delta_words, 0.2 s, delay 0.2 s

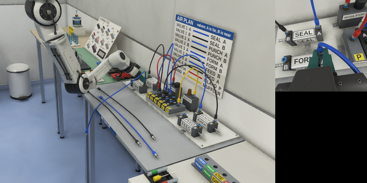R 68 668 1618, 66 66 35, 48 -2 -88, 12. Base. Camera 1615, 2 42 91, 100 -5 0

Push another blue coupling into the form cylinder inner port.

R left 1 down 7 tipaway 0 close 12
